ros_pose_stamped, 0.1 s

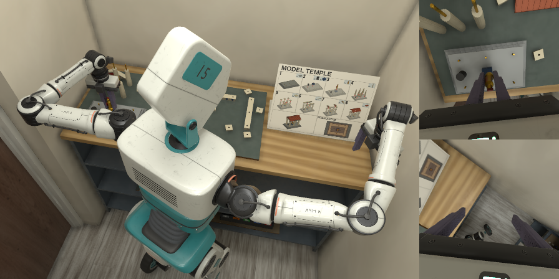R 441 -492 1119, 7 -6 -100, -64 -76 0, 128. L 214 538 956, 1 -1 -100, 44 -90 1, 23. Base. Camera -369 -391 2030, 51 34 -79, 57 -82 2
right_pose: {position: {x: 0.4411, y: -0.4917, z: 1.1193}, orientation: {x: 0.938, y: -0.343, z: 0.045, w: 0.016}}
right_gripper: {position: 0.1280}
left_pose: {position: {x: 0.2144, y: 0.5376, z: 0.9563}, orientation: {x: 0.974, y: 0.225, z: 0.002, w: 0.004}}
left_gripper: {position: 0.0230}
base: {forward: 0.0000, left: 0.0000, turn_left: 0.000}

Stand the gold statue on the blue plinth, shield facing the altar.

right_pose: {position: {x: 0.4416, y: -0.4917, z: 1.1192}, orientation: {x: 0.938, y: -0.343, z: 0.045, w: 0.016}}
left_pose: {position: {x: 0.2106, y: 0.5410, z: 0.9548}, orientation: {x: 0.978, y: 0.211, z: -0.001, w: 0.001}}
left_gripper: {position: 0.0124}
base: {forward: -0.0001, left: 0.0000, turn_left: 0.000}
